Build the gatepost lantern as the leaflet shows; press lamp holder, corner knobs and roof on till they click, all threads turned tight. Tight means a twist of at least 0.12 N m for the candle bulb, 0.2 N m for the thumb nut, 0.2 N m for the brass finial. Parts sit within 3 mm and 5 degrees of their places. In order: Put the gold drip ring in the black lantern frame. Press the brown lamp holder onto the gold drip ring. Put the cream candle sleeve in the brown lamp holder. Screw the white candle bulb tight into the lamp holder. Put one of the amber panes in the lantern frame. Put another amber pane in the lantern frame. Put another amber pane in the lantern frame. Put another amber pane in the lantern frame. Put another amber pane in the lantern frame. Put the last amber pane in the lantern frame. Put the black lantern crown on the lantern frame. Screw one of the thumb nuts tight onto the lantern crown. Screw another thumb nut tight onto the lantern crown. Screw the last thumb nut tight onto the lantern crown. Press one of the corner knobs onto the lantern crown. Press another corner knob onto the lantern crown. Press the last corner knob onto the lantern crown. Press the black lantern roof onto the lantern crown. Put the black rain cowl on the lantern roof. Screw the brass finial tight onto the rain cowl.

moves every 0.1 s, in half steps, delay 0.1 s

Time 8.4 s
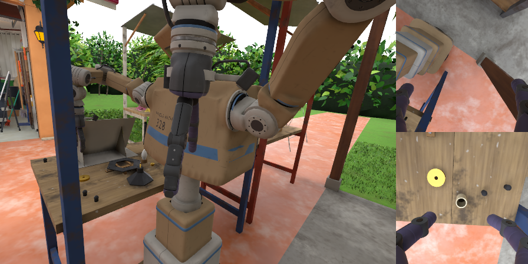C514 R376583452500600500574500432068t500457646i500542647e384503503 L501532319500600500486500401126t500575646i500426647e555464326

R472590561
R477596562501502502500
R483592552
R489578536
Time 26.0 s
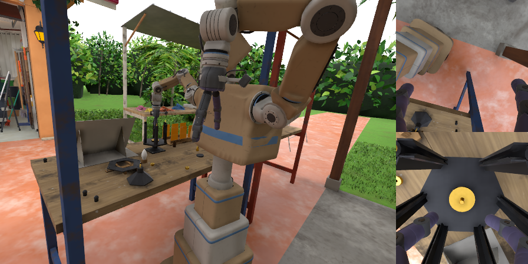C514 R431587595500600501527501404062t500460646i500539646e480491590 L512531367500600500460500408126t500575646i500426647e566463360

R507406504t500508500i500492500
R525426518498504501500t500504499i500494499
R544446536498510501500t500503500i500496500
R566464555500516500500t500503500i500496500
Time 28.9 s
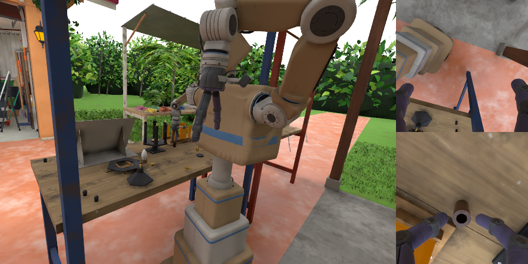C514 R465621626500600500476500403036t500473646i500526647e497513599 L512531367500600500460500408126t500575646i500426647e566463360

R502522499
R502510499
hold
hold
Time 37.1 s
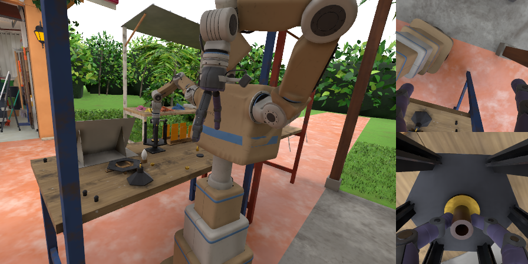C514 R431605596500600501527501404018t500482645i500517646e474499591 L512531367500600500460500408126t500575646i500426647e567463360

R502496499
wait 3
Rt500522490i500468484
Rt500507498i500490497
Rt500499500i500501500
Rt500497500i500503500
Rt500496500i500504500
hold
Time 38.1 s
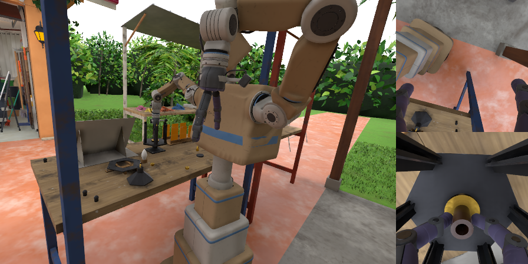C514 R431605596500600501527501404024t500480646i500520647e474499591 L512531367500600500460500408126t500575646i500426647e566463360

R504498499i500503500
Rt500499500
R504490499t500499500
R504468499t500499500i500501500
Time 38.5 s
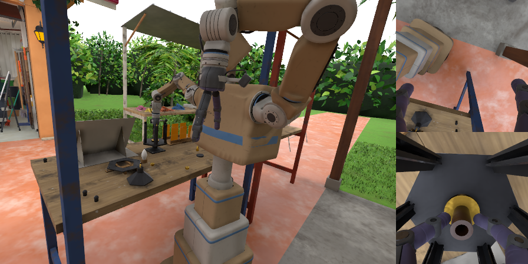C514 R431605596500600501527501404030t500477646i500523647e474499591 L512531367500600500460500408126t500575646i500426647e566463360

R504444499t500499500
R504416499
R504400499
R502390499
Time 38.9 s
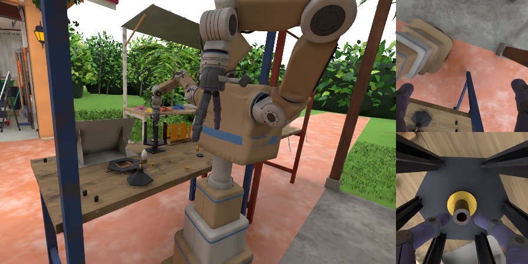C514 R431594596500600501527501404032t500476646i500524647e478493590 L512531367500600500460500408126t500575646i500426647e567463360

R503390497t500493501i500506500
R503396497
R503408495t500495500i500505500
R503426487
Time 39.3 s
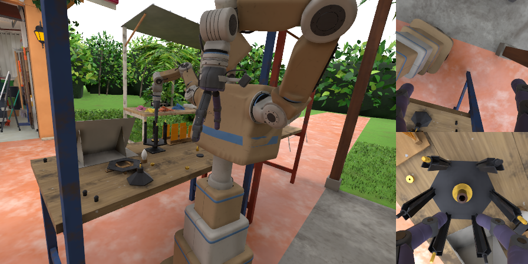C514 R432571595500600502527502404041t500470646i500528647e483481586 L512531367500600500460500408126t500575646i500426647e566463360

R504446476
R507476465
R506502461498500501500
R506514467
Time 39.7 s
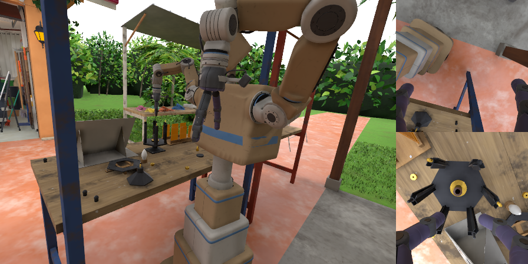C514 R432560591500600502527501404044t500469646i500530647e485476582 L512531367500600500460500408126t500575646i500426647e566463360

R505514478
hold
hold
hold
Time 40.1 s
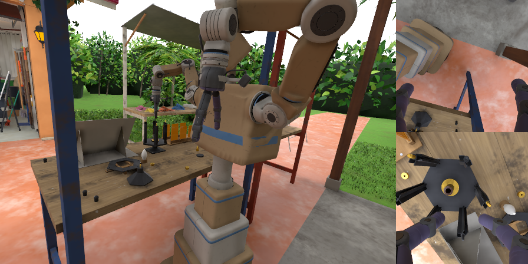C514 R432563586500600501527501404045t500469646i500530647e485477584 L512531367500600500460500408126t500575646i500426647e566463360

B503502504
B509507515
B517513529
B525520542
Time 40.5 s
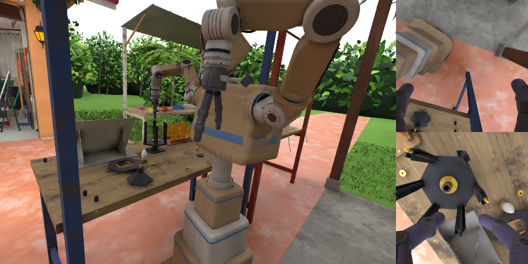C514 R430563582500600500529500404045t500469646i500530647e482477580 L513530366500600500462500408126t500575646i500426647e568463358

R500496492 B533526554
B538531564
B541534569
B542535572
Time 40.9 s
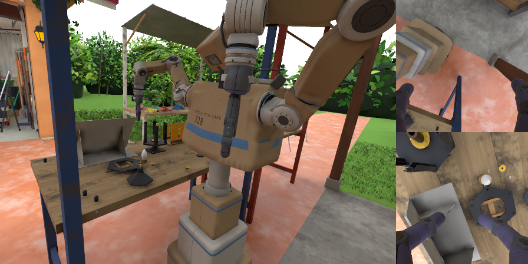C514 R408563547500600501543501410045t500469646i500530647e461477554 L524531345500600500477500403126t500575646i500426647e580463347

B542535573
B541534570
B538531563
B532526553
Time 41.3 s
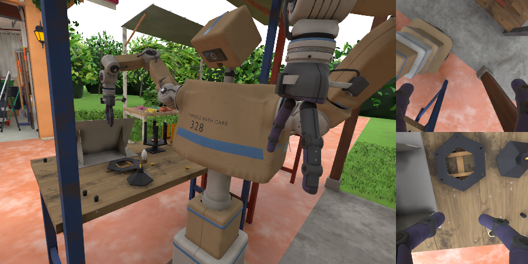C514 R387563488500600501563501423045t500469646i500530647e434477503 L547531319500600500500500400126t500575646i500426647e602463334

B525520542
B517514529
B508506513
hold
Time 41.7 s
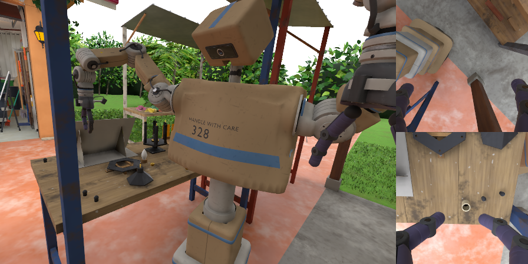C514 R382563460500600501571501430045t500469646i500530647e429477485 L559531310500600500511500401126t500575646i500426647e610463331

hold
hold
hold
hold
